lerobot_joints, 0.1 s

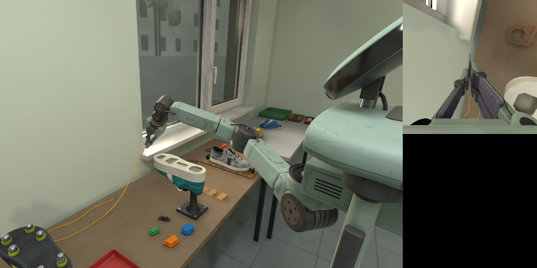R joints 31 101 -78 63 -103 79 102, 982 17 1009, 53 1 -85, -79 -36 -49, 3. Torso joints 621. Base. Camera 69 601 1439, 65 -68 -33, -71 -70 3
{"j1.pos": 30.5, "j2.pos": 101.1, "j3.pos": -77.6, "j4.pos": 62.6, "j5.pos": -102.6, "j6.pos": 79.0, "j7.pos": 101.6, "grip.pos": 2, "t1.pos": 620.7, "forward.pos": 0.0, "left.pos": 0.0, "turn_left.pos": 0.0}

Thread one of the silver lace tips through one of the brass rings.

{"j1.pos": 30.5, "j2.pos": 101.1, "j3.pos": -77.6, "j4.pos": 62.5, "j5.pos": -102.5, "j6.pos": 79.0, "j7.pos": 101.5, "grip.pos": 0, "t1.pos": 620.7, "forward.pos": 0.6, "left.pos": -6.1, "turn_left.pos": 0.2}
